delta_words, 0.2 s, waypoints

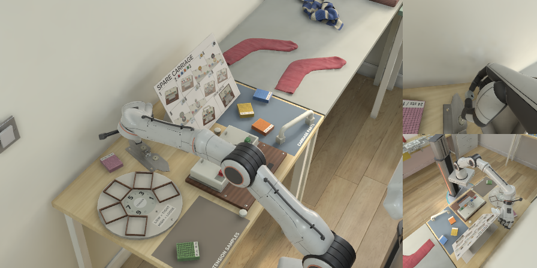R -219 1350 1392, 10 96 26, -20 -23 95, 11, tips 24 44 154, 25 89 157, 9 64 90, -14 60 80, -31 59 72. Base. Camera 1391, 1 70 72, 100 -1 0

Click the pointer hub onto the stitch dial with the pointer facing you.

R up 19 near 28 tipaway 1 cw 2 tipleft 1 close 11t501505498i501494497m500501499r499501499l501499500 B500500500
